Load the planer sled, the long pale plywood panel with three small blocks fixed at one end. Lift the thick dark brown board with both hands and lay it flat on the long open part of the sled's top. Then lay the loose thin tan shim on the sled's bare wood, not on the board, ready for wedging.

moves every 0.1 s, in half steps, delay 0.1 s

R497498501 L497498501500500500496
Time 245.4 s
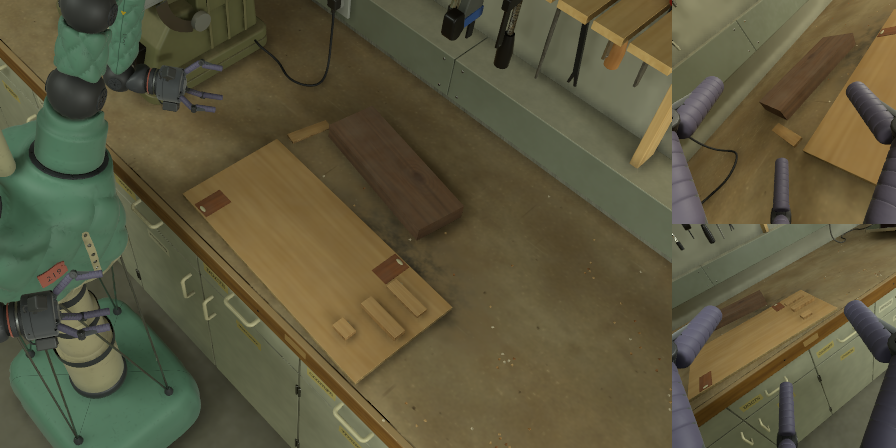C554 R411823437596507526527478406102e322737422 L449844596599507488488502401102e407755608

R503496505498500499500 L504496499
R511496512494498498496 L515494498501500504488
R528492525488494498500 L539488495503502509500
R546490540480492498500 L567482494507502517478
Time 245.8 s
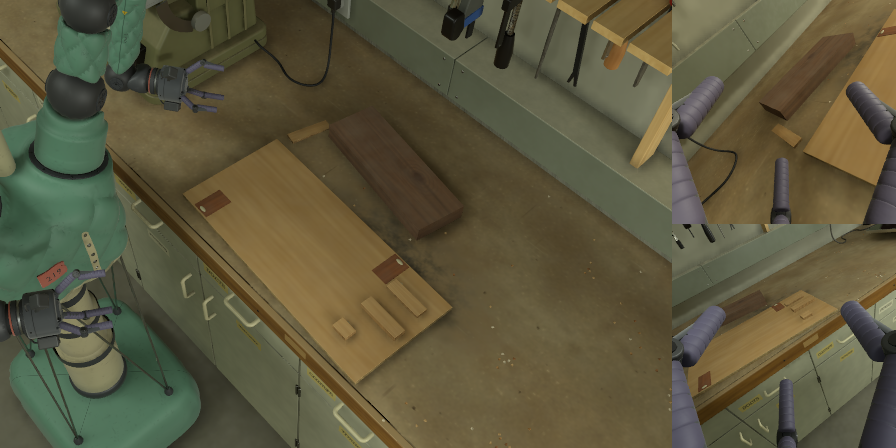C554 R413823438596507527528475407098e323737422 L452844596599509488488503401094e408753606

R568486557471488497500 L595476492509504524500
R585486570466486496496 L614474489512504529490
R595484580462482494500 L625472489511506531500
R597484585460482494500 L629470488513504533487
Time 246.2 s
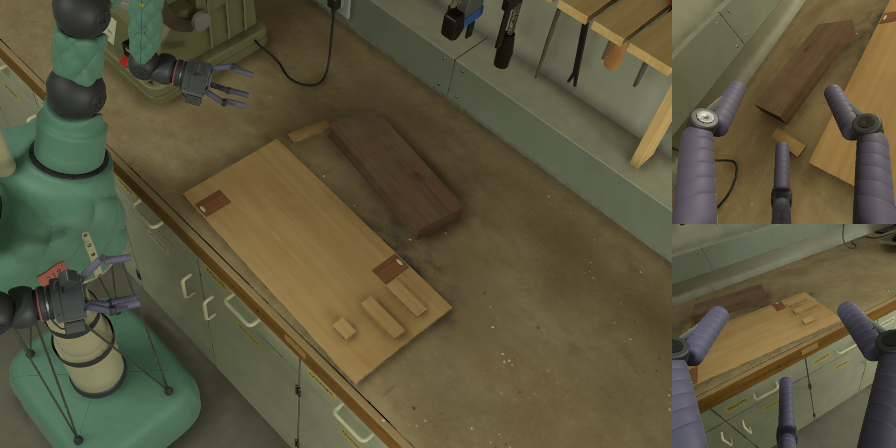C554 R427821449594511533534459416094e334735428 L470841594596525486484507401070e416739593

R597482585458482493500 L631466489513504533500
R597482587458482495496 L632464487513504533487
R597482585458482495500 L632464487513504533500
R599482585458482495500 L631466489513504533487
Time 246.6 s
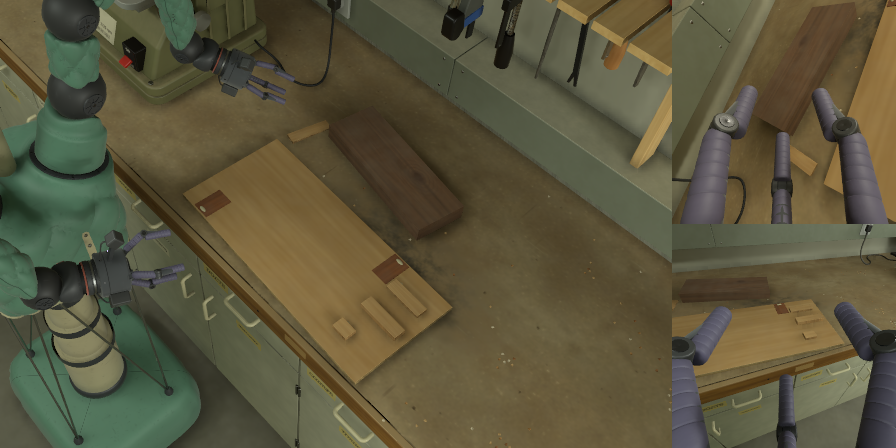C554 R442819461591516539540441430090e343733434 L490837592590541486481510402050e417729583

R600482583458482493500 L631466489513504533500
R600482583458482493496 L631466489513506533487
R595482580460484494500 L625466489511506531500
R586482573464484495500 L614468489512504529500
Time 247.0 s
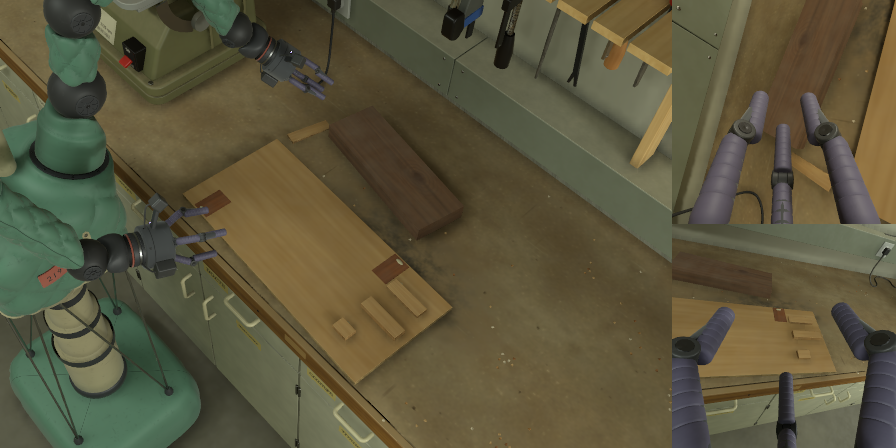C554 R462816477587524544545423454086e356731446 L516831589578561487474513404030e421722577

R576484566466486496500 L601472492511504524490
R561486553472488496500 L584474493509502519500
R548488540478492495500 L566478496508502515500
R540490533482494497497 L554482496505500512500
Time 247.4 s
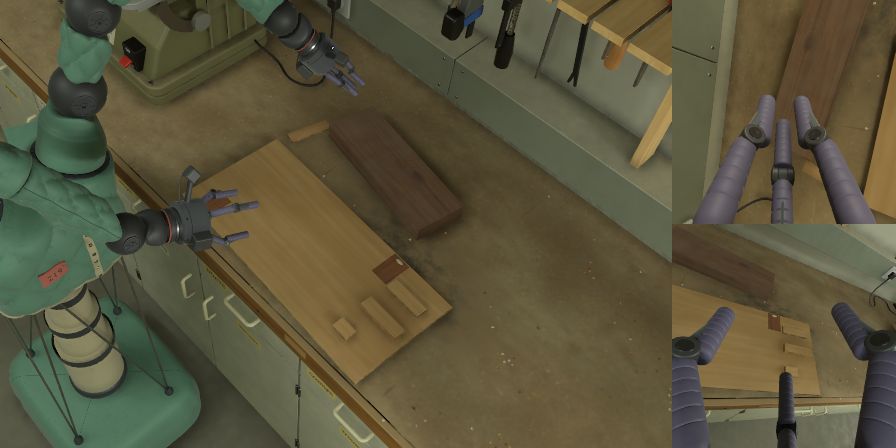C554 R474815487584530545546416471086e363732453 L532827588569572490471514405020e428722577

R535490530484494497500 L547484496505502512500
R534490532484494497496 L545484495505502512480
R536492532484492497500 L547484496505502512500
R540490533484492497500 L550484495505502512500
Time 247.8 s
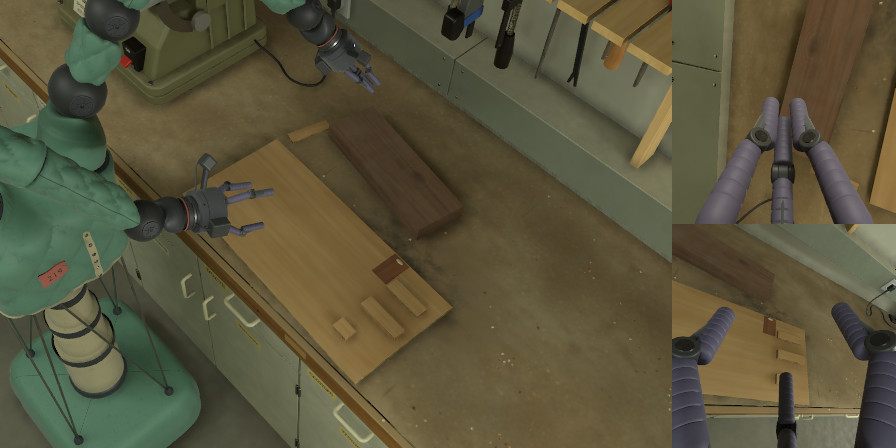C554 R481813493583533546545413481082e367732458 L540825587564577491469515406002e434724577

R540492533484492499500 L554484496506502514500
R539490535482492498500 L554484496506500514500
R543490536482492497500 L558484497506500514500
R551488545478492495500 L568480496507502517500
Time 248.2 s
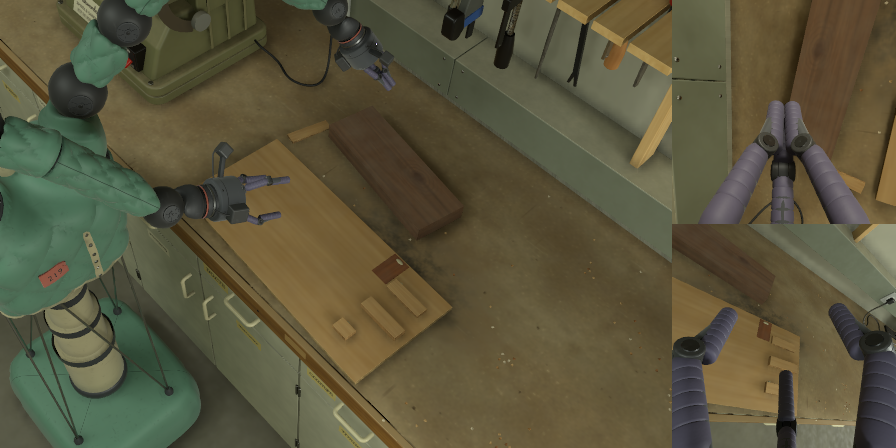C554 R488813499581537546545411492082e372733462 L550823586557582493466515407002e440729576

R554488548476490497497 L577478495509502519500
R548488542478492497497 L568480496507502517500
R535490530484494497497 L547486498507500513500
R514494515492498498497 L521488498
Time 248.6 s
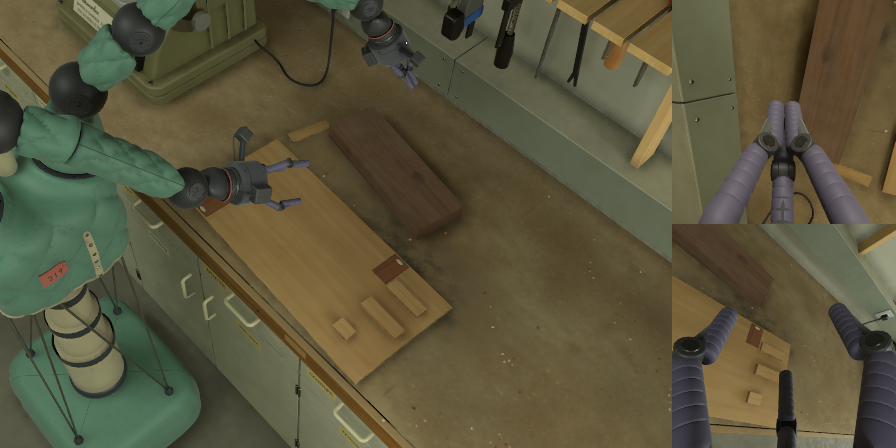C554 R497812505579541545544410505080e377735466 L562821585549587495464515408002e449736575

hold
L496492499500500500500
R496496499500500500500
hold
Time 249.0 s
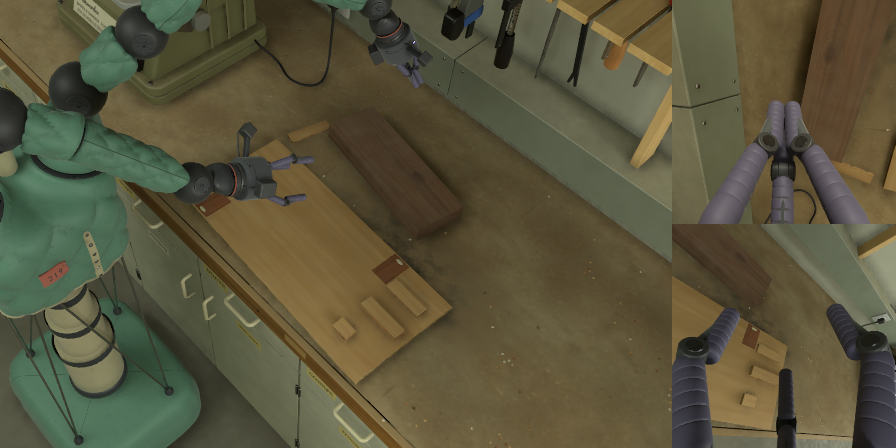C554 R498811506579541545543410507079e378735468 L563820585547588496464516408002e452739574

L498498499
hold
hold
hold
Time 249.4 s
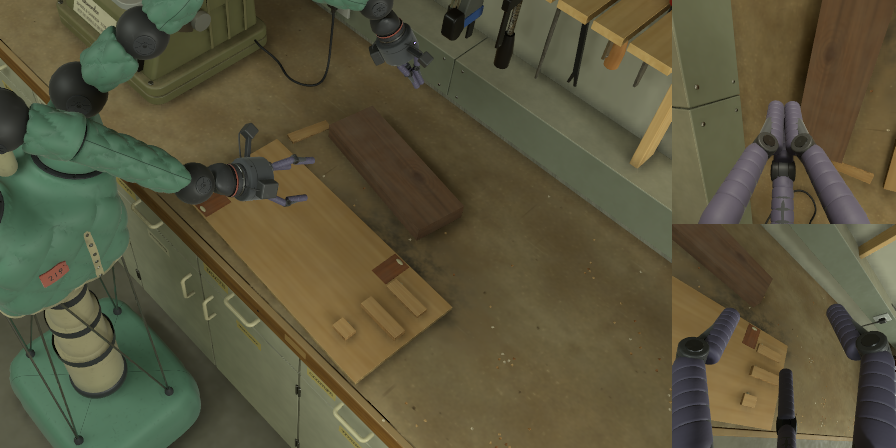C554 R498811506579542545543410507079e378735468 L564820585547588496464515408002e452739574

hold
R496496501 L496496501
R493494502 L494494500
R491494501 L492492500
hold
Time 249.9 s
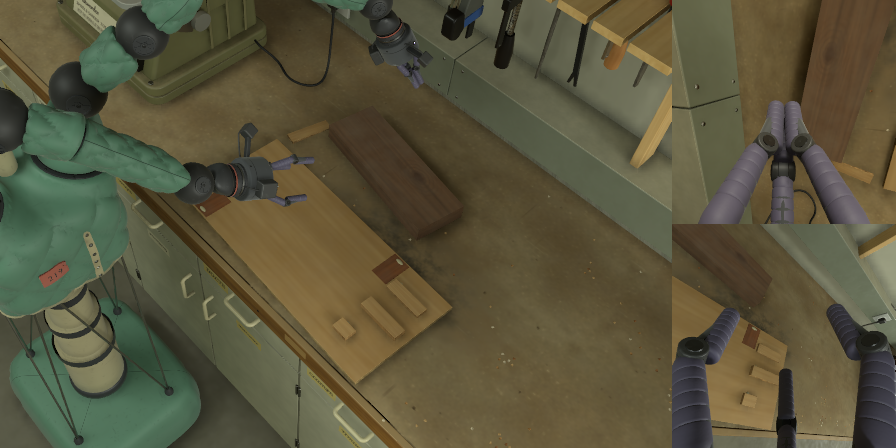C554 R498811506579542545543410507079e378735468 L564820585547588496464515408002e452739574

L494494500
hold
hold
hold
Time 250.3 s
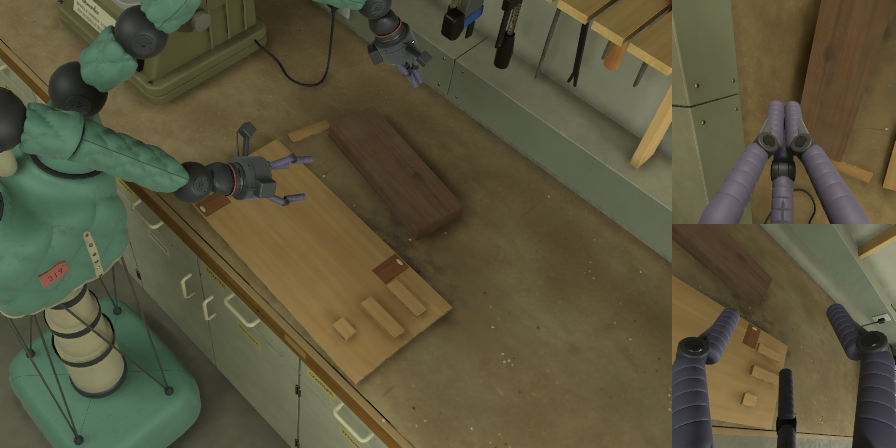C554 R497811506579542545543410507079e378735468 L563820585547588496464515408002e451739574

R496502501 L496500501
R496512501e511514499 L496510501e506522500
R496524501e509528499 L496524501e506536500
R496538501e508542500 L496538499e506552500
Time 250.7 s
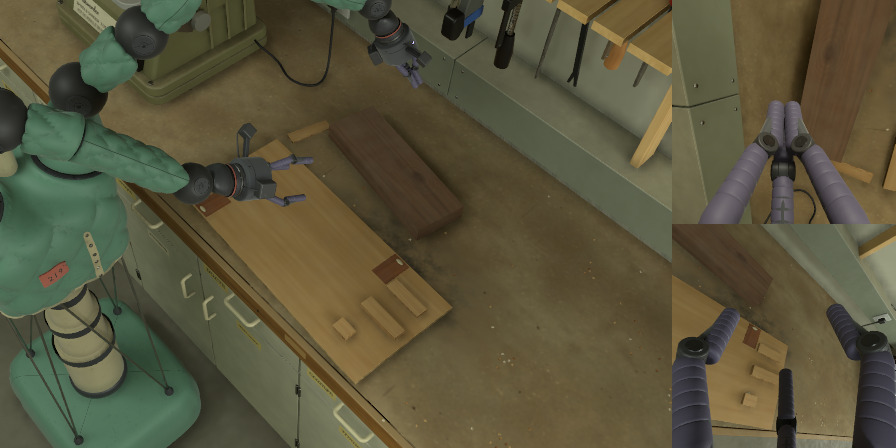C554 R497813506579542545543410507079e378736468 L563822585547588496464515408002e451740574

R498546499e506554500 L496548499e506558500
R496558501e508562500 L496554499e506562500
R496560501e508564500 L496558501e508564500
R496556501e508562500 L496554501e508564500
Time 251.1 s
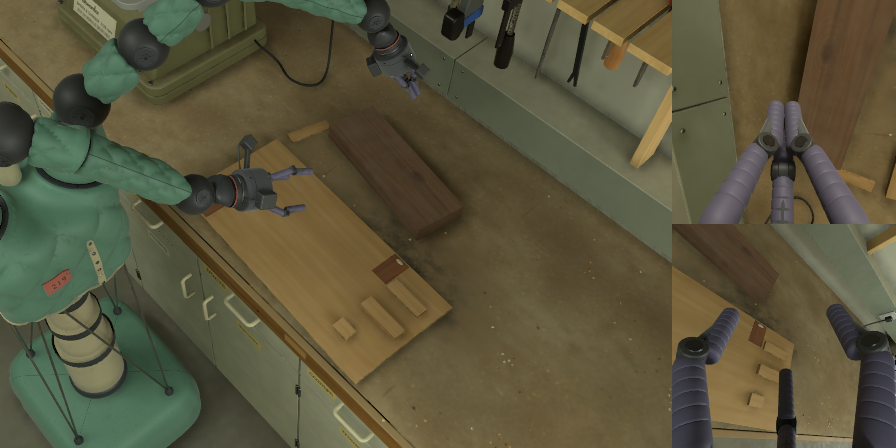C554 R497823506579542545543410507079e379746468 L563832585547588496464515408002e451749574

R496554501e506562500 L496554501e508564500
R496554501e506560500 L496552499e506564500
R496554501e506562502 L496552499e506564500
R496552499e506560502 L496552499e506564500
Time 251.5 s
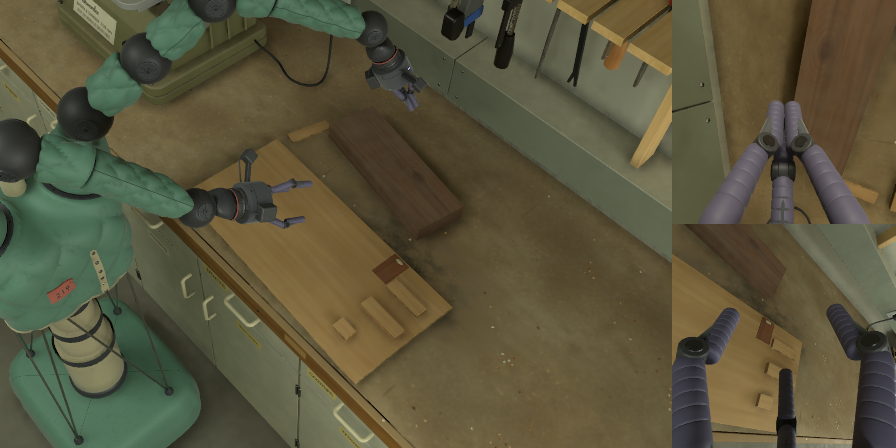C554 R497833506579542545543410507079e379755468 L563841585547588496464515408002e452759574

R496552499e504562501 L496552501e506564500
R496552499e506562502 L496552501e506564500
R496554501e506562502 L496552501e506564500
R496552501e506560502 L496552499e506564500
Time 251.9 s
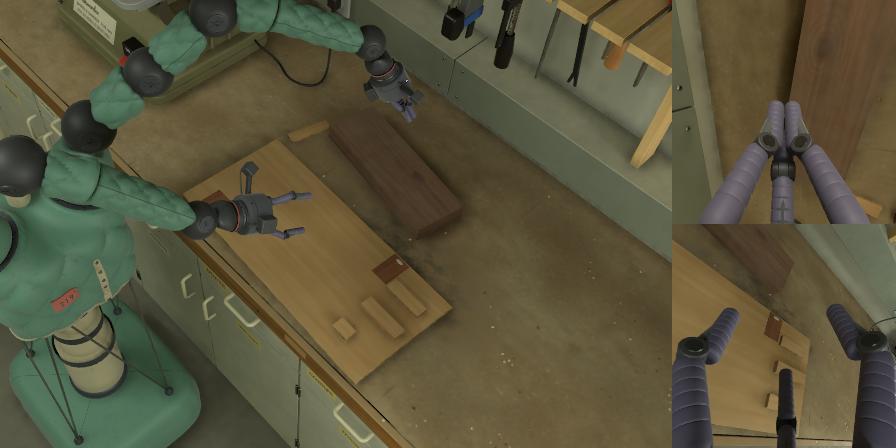C554 R497841506579542545543410507079e379763468 L563850585547588496464515408002e452766574

R496552501e506560502 L496552499e506564500
R496552501e506560502 L498552499e506564500
R496554501e506560502 L497552501e506562500
R497550501e506558502 L497550501e506560500
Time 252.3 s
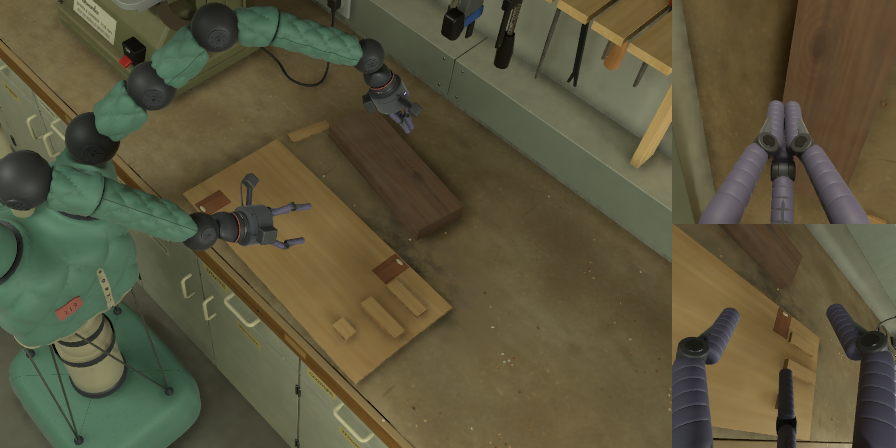C554 R497852506579542545543410507079e379774468 L563861585547588496464515408002e452778574

R497546501e506556502 L496546501e504558499
R498546499e504556501 L496546499e504560499
R496550501e506558500 L496550499e504562499
R496552501e504560499 L496550499e506564500
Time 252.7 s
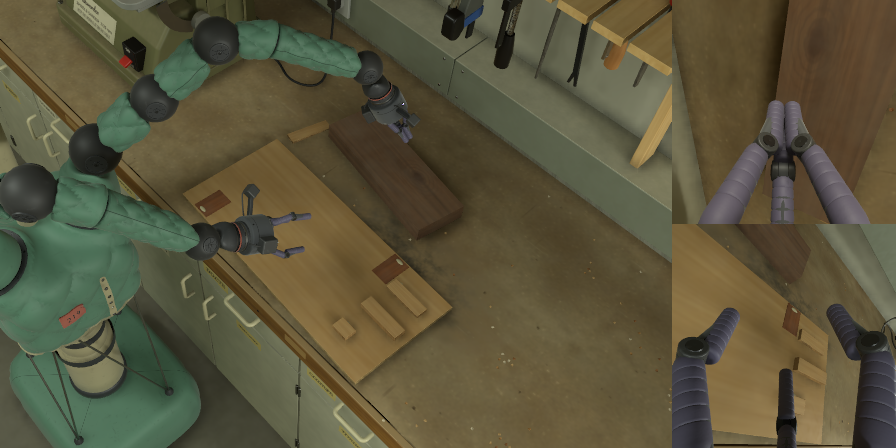C554 R497860506579542545543410507079e379783468 L563869585547588496464515408002e452787574

R496546501e502556501 L497546501e504562499
R496536501e500548500 L497532501e503554499
R496522499e502534501 L496520501e503538499
hold
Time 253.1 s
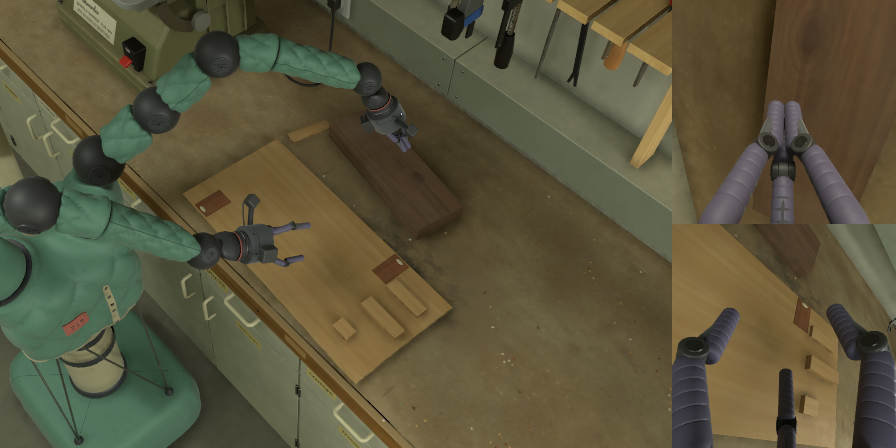C554 R497868506579542545543410507079e378791468 L563877585547588496464515408002e451796574

R498500499
hold
hold
hold
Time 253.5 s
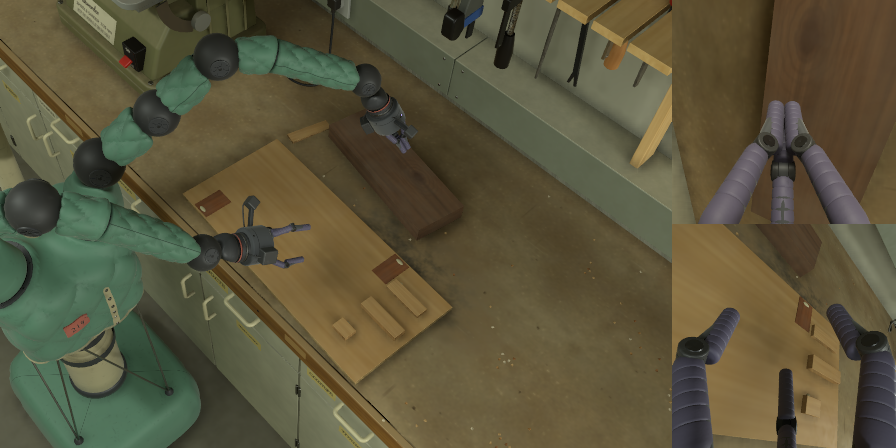C554 R497868506579542545543410507079e378792468 L563877585547588496464515408002e451796574

hold
L498496499
R497498503 L503498503
R500500508498498499500 L510498509
R502502513 L523502520
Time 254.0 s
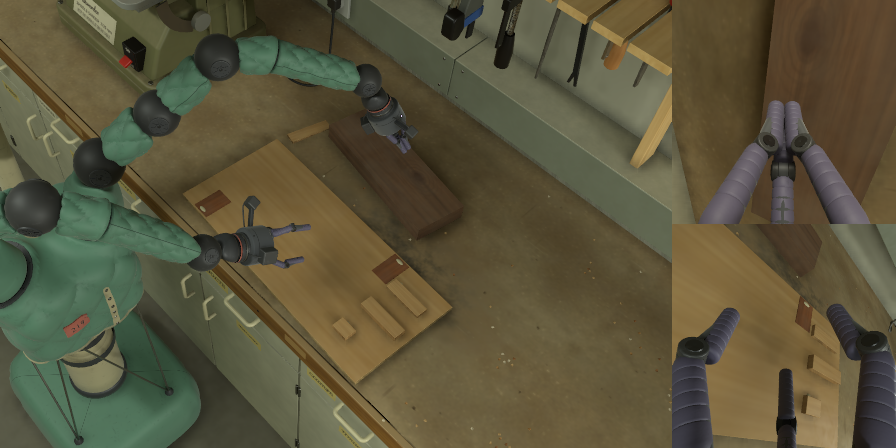C554 R497868507579542545543410507079e378792468 L564877586547588496464515408002e452797574

R505502518498496499500 L537504530
R509504526496496499500 L556510543497500501500
R511506533496496499500 L566516552
R514510542494494498500 L559534548
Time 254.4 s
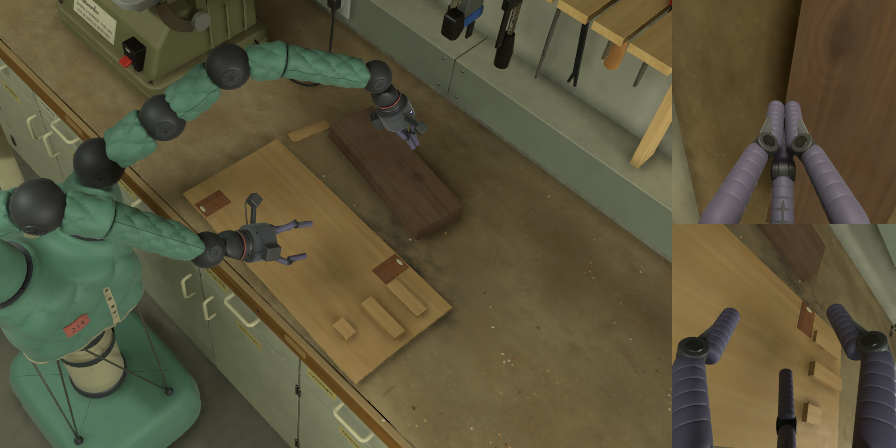C554 R499869511578542546543410510079e380793470 L572879592546589495463514408002e460809576

R517512552494494500500 L543550536500500500500
R520512557492492500500 L521560519
R521514559492492500500 L505558506500500500500
R521516561492492498500 L483542493
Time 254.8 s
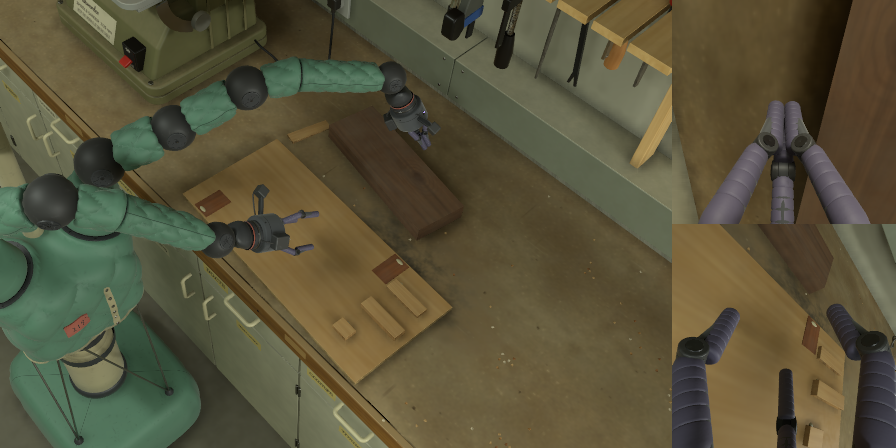C554 R503872520576544547542411516079e385796475 L578889597546589495463514408002e466822577

R523514562492492498500 L469524484497500503500
R522514563492490498500 L462506482493502508500
R522514563492490498500 L462500482490502513500
R523516562492492498500 L460502481485504521500
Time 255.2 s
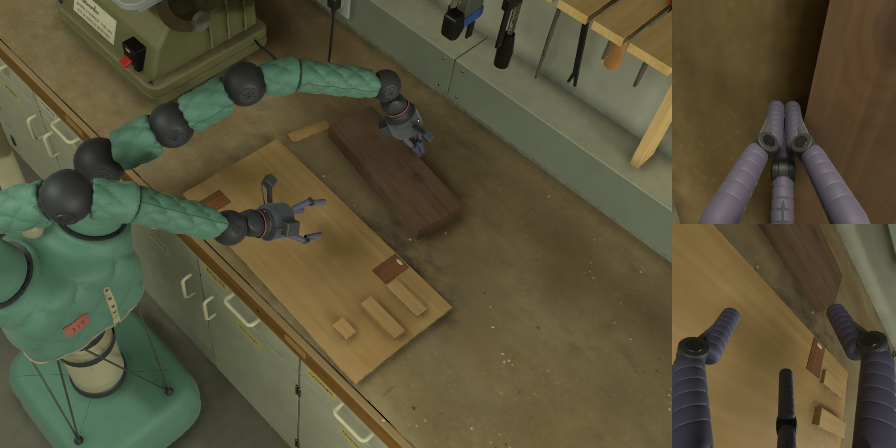C554 R507875529574546549541411521079e388800480 L575892595544590493463511408002e464819578

R523516562492492500500 L455506478483504522500
R521514561492492498500 L451506476482506524500
R521514561492492498500 L451506476483506522500
R520516558492492498500 L448506478482504524500
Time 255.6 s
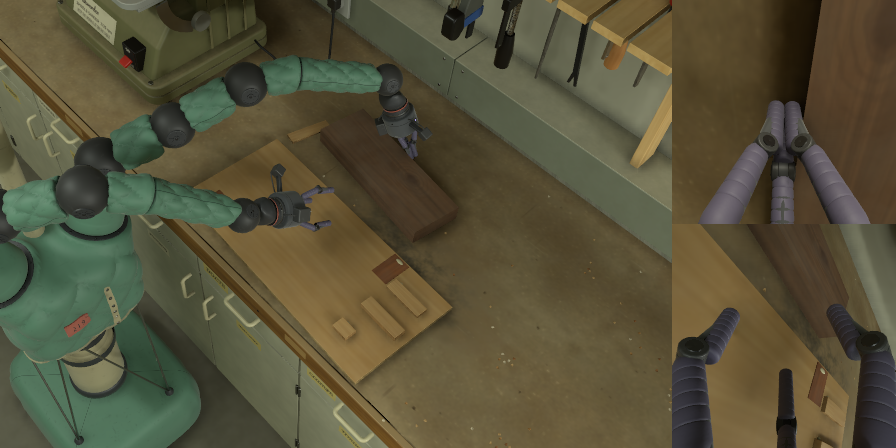C554 R512879541572548551539412528079e395806489 L569892592532593483460497408002e465821579

R520512557492492498500 L446506477482504524500
R516510549494492498500 L444506478482504524500
R514508544494494498500 L444504478481504521500
R509506532496496499500 L445504481481504519500
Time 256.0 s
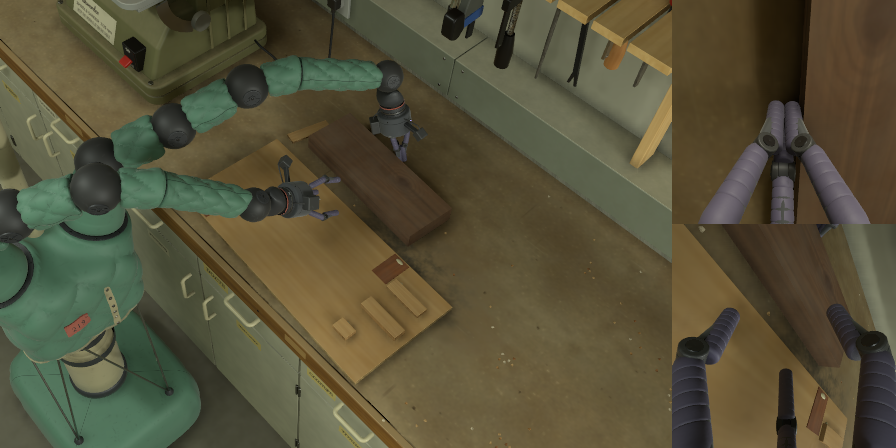C554 R516881549570549552537413533079e398810493 L562893589521594474460485410002e465822580

R506504527496496499500 L449502482483504520500
R503502518 L459500485487504515500
R500500513498498499500 L468500488490502512500
R498500508 L476500490493502508500
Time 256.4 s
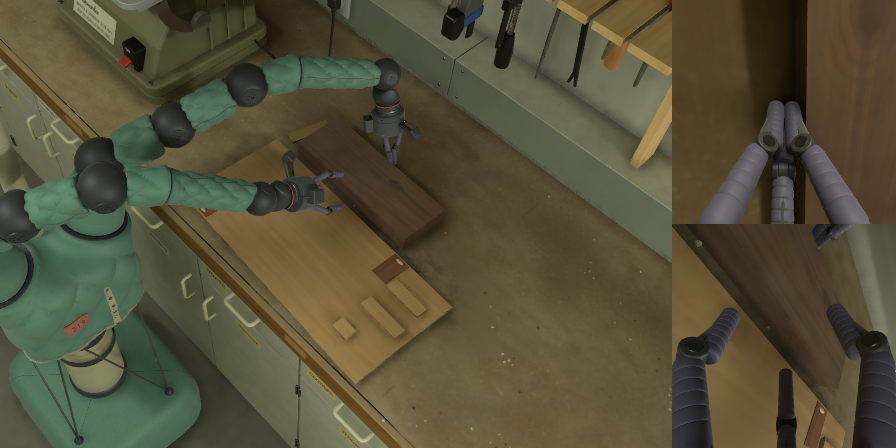C554 R518882554569550552536414536079e400814497 L556894587513593466461473412002e465823581

hold
L487498494
hold
hold
